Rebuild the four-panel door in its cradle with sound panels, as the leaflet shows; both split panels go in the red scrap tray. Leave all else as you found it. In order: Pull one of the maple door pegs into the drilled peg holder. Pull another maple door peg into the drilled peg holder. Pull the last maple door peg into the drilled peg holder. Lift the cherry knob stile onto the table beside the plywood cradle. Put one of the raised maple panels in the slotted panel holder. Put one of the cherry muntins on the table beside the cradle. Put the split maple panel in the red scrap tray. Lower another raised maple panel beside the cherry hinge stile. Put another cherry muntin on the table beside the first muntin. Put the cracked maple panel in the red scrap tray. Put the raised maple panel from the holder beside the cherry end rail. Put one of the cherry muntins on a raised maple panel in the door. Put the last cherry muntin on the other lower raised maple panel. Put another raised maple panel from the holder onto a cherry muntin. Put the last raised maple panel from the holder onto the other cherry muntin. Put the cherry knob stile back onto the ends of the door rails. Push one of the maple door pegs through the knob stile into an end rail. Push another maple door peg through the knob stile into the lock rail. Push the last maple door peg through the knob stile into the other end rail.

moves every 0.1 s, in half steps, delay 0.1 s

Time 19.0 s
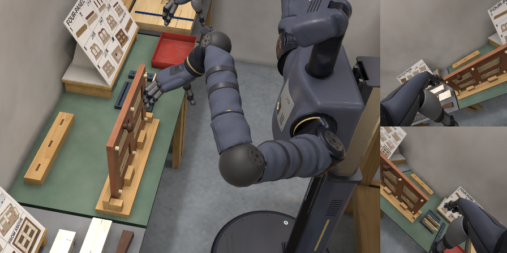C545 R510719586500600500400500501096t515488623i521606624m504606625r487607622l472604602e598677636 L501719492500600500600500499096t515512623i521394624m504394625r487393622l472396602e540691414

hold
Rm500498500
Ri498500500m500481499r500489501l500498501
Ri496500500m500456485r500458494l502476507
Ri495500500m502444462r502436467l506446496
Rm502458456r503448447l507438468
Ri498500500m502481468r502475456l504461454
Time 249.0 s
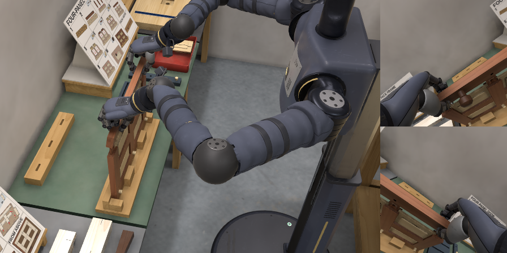C545 R475746557482598505403482518014t515530625i524559625m507559626r490543556l478542551e541711625 L463747494483598504597518483014t515469625i524440625m506440625r490457556l478458551e526689413

R508500501501500515500t502516495 L507500498503502516500
R508502501501500515500 L507502498503502516500
R507502498504500514500 L506500500503500516500
R507502498504500514500 L504500499504500514500
R507500498503500516500 L505502498502500513500
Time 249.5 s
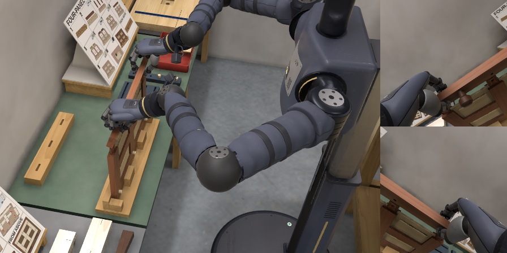C545 R476747557469595507407468517014t515530625i524559625m507559626r490543556l478542551e543714626 L464747494469595507593532483014t515469625i524440625m506440625r490457556l478458551e528693410

R506500500503500516500 L507500498501500515500
R506502500501500515500 L507500498503500516500
R506502500502500513500e501504503 L506500500503502516500e503510492
R507500498504500514500 L506502500503502516500
R507500498503500516500 L507502498504500514500
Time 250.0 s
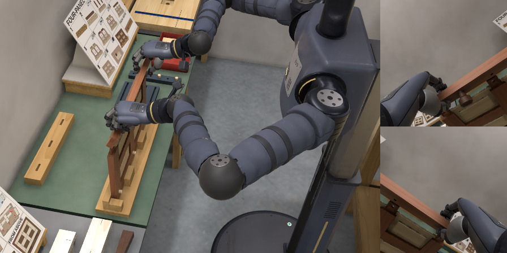C545 R477747557455589510412454516014t515530625i524559625m507559626r490543556l478542551e544716627 L465747494455589510587546484014t515469625i524440625m506440625r490457556l478458551e530697408

R507502498502500513500 L505500498502500513500
R504500499500500511500 L504500499500500511500
L504500501
R502500501 L502500501501500503500t501484495m500503499
hold
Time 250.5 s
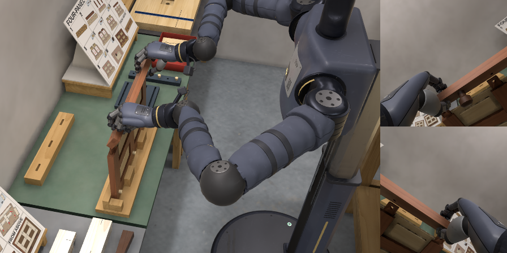C545 R478747557449585510416448516014t515530625i524559625m507559626r490543556l478542551e544718627 L466747493448585511584553485014t515469625i524440625m506439625r490457556l478458551e530699408

hold
hold
R504504499 L504500501498500499500
R506508500 L508504501
R504510501 L506508500
R502510501 L502510501
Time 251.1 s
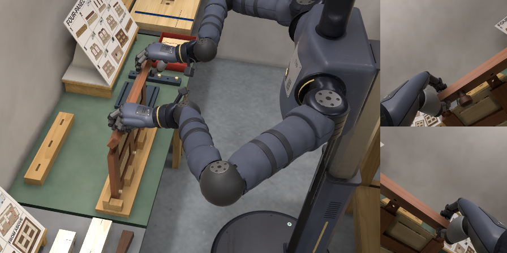C545 R479748557449585510416448516014t515530625i524559625m507559626r490543556l478542551e545718627 L467748493448585510584553485014t515469625i524440625m506439625r490457556l478458551e530700408

R500510500 L500510500
R500510500 L500510500
R498506499 L498506499
R496502501 L496502501
R490500503498500499500 L493498502498500499500
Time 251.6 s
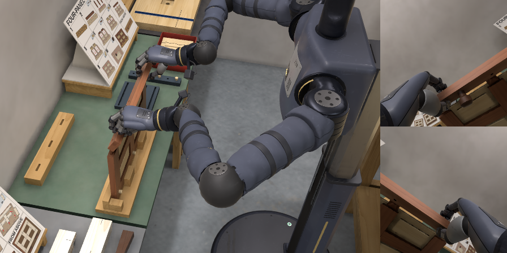C545 R478751557449585510416448516014t515530625i524559625m507559626r490543556l478542551e545720627 L466751493449585510584552485014t515469625i524440625m506439625r490457556l478458551e530701408

R488498504499500496500 L489498502498500495500
R486498504500500489500e494482500 L486498504498500489500
R485496501497500484500 L485498501497500484500
R484496503494500475500e496492499 L485498501496500475500e489466513
R486496504494500468500t501517495i499494498m499493497e491478497 L487498502494500468500e487458519
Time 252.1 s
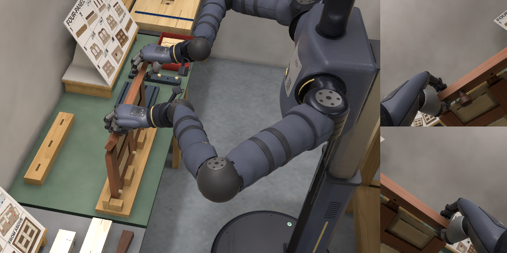C545 R475751558457590509411457517014t515530625i524559625m507559626r490543556l478542551e544717626 L463751494457590508589544484014t515469625i524440625m506439625r490457556l478458551e528696411

R488496504493500464500 L489498502493500464500e486462521
R489498502493500464500 L489500502493500464500e485466524
R489500500493500464500 L489504500493502464500e484470528
R491504501493500464500 L491506501493502464500e487472525
R495506502495500471500 L496508501496500469500
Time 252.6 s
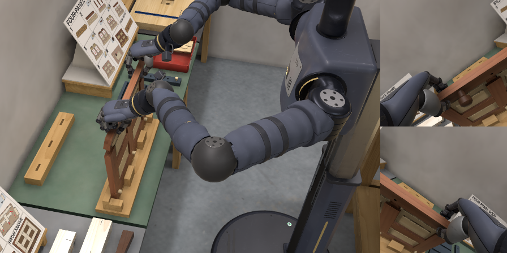C545 R473750558486599503403486518014t515530625i524559625m507559626r490543556l478542551e541711624 L461750494486599503597515482014t515469625i524440625m506439625r490457556l478458551e525689416

R498504499496500480500 L500508500495500477500
R501498498497500490500 L504508499498500489500
R505498498 L507508498
hold
hold
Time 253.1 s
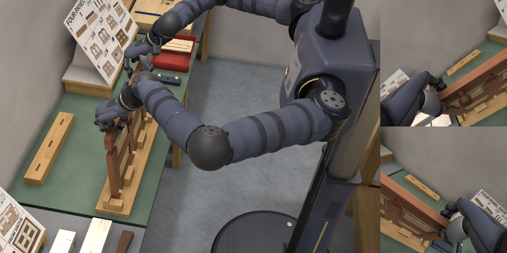C545 R474751558503600500402503518014t515530625i524559625m506559626r490543556l478542551e539710623 L462751494502600500598498482014t515469625i524440625m506439625r490457556l478458551e523686419

L503508499
Lt502485495i497511496m500504498
hold
R500496500 L501506498
R500484500 L501494498
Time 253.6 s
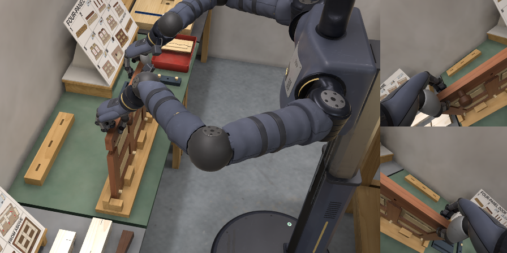C545 R474751558502600500402502518014t515530625i524559625m506559626r490543556l478542551e539710623 L462751494503600500598498482014t515469624i523440625m506439625r490457556l478458551e523686419

R500474500502500501500 L501480498499500502500
R502476501501500504500 L503478499501500504500
R504484499502500507500 L504484499501500509500
R506492500502500511500 L507490498502500511500
R506498500504500514500 L507496498504500514500
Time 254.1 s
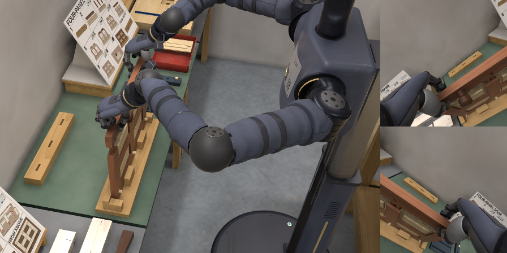C545 R474746558498600501402498518014t515530625i524559625m507559626r490543556l478542551e539709623 L462747494498600501598502482014t515469624i523440625m506439625r490457556l478458551e524685418

R509502499504500514500 L507502498503500516500
R507500498504500514500 L505502498503500516500
R506500500504500514500 L505502498504500514500
R506500500504500514500 L507502498502500513500e505506491
R508502501503500516500 L507500498502500513500
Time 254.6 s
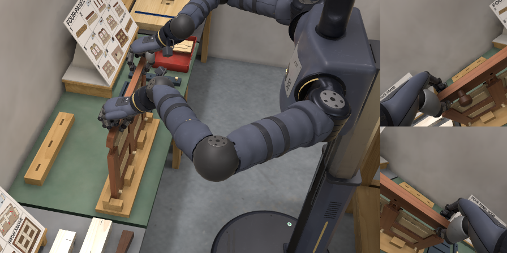C545 R475746557485599504403484518014t515530625i524559625m507559626r490543556l478542551e540710625 L463747494484599504597516482014t515469624i523440625m506439625r490457556l478458551e526687414

R506500500501500515500 L507500498504500514500
R507500498502500513500 L507502498503500516500
R507500498504500514500 L507502498503500516500
R507502498504500514500e503502503 L505502498504500514500
R507500498503500516500 L505502498504500514500
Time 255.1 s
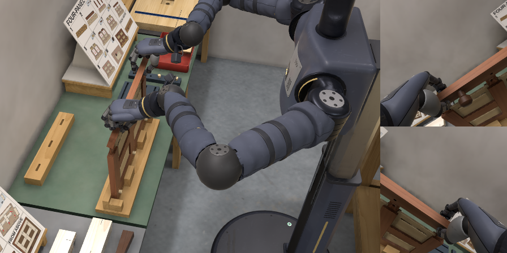C545 R476747557471595507406470517014t515530625i524559625m507559626r490543556l478542551e542712626 L464747494471595507594530483014t515469624i523440625m506439625r490457556l478458551e528690411

R506500500503500516500 L507502498502500513500
R506502500504500514500 L507500498501500515500e504510495
R506502500504500514500 L506502500503500516500t502485496i499510497m500504499
R507500498502500513500 L505502498504500514500
R507500498504500514500 L505502498504500514500
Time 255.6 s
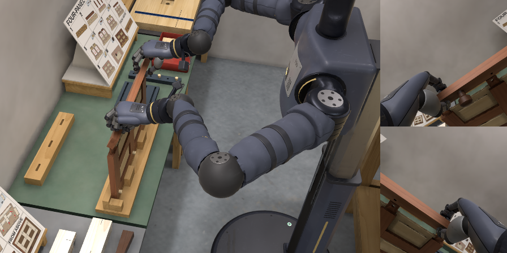C545 R478747557457590510412456516014t515530625i524559625m507559626r490543556l478542551e543714627 L465748493457590510588544484014t515469625i524440625m507439625r490457556l478458551e530695409

R507500498504500514500 L507502498504500514500
R507500498502500513500 L506502500502500513500
R506502500500500511500 L504500499502500511500
L504500501
R500498500501500503500
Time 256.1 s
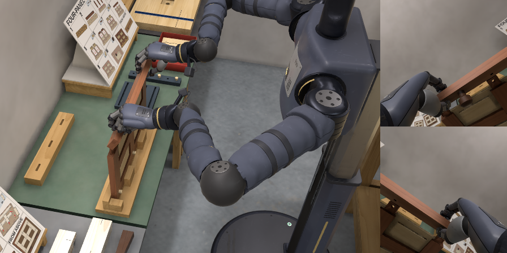C545 R479747557448585511417447515014t515530625i524559625m507559626r490543556l478542551e544717627 L466748493448584512583554486014t515469625i524440625m507439625r490457556l478458551e531699407

R500498500
hold
hold
R502502501 L502498501499500502500
R502504501497500501500 L504500501497500501500
R502508501 L504504501497500501500
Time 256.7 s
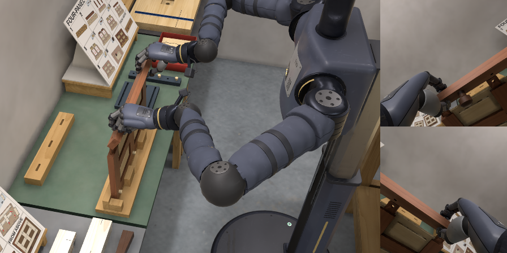C545 R479747557447584512417446515014t515530625i524559625m507559626r490543556l478542551e544717626 L466748493447584512583554485014t515469625i524440625m507439625r490457556l478458551e531700408

R502510501 L502508501
R500510500e499496502 L500510500
R500510500e499496502 L500510500
R497506501 L498506499
R496502501 L496502501
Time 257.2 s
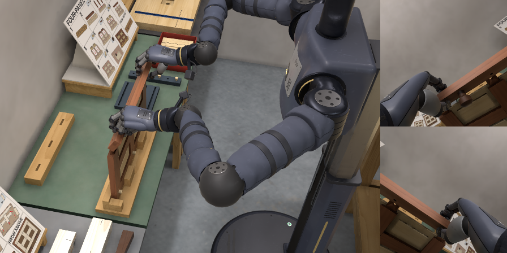C545 R478750557447584511417446515014t515530625i524559625m507559626r490543556l478542551e544718627 L466751493447584511583554485014t515469625i524440625m507439625r490457556l478458551e530701408

R491498501501500498500 L491498501501500498500
R489498502499500496500 L489498502499500496500e494484504
R486498504497500490500 L487498502497500490500
R484496503497500484500 L485498501495500483500
R484496503496500475500 L485498501494500475500
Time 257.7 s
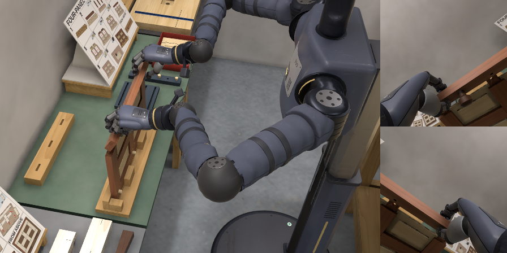C545 R476750557452587510414451516014t515530625i524559625m507559626r490543556l478542551e544717627 L464751494452587510586549484014t515469625i524440625m507439625r490457556l478458551e529698409

R486494504494500468500 L487496502495500466500
R488496504493500464500 L489498502495500465500
R488498504493500464500 L489498502493500464500
R489500502493500464500e486474491 L489500500493500464500
R491502501493500464500 L491500501493500466500e486464527
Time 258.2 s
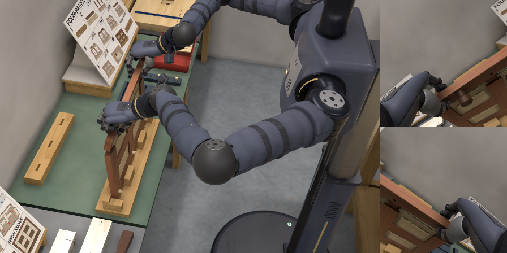C545 R473750558481598505404480518014t515530625i524559625m507559626r490543556l478542551e541712625 L461751494481598505597519482014t515469625i524440625m507439625r490457556l478458551e526690414

R496504501495500471500 L497502501495500471500
R502504501496500480500 L502502501497500478500
R504504499498500489500 L504502499498500489500
R506504500499500497500 L506500500
hold
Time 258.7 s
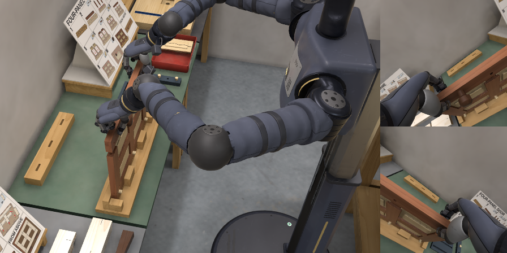C545 R473750558501600501402501518014t515530625i524559625m507559626r490543556l478542551e539708623 L462752494501600501598499482014t515469625i524440625m507439625r490457556l478458551e523685419

hold
hold
R500490500 L500484500
R500476500 L500472500
R502474501501500504500 L502474501501500504500
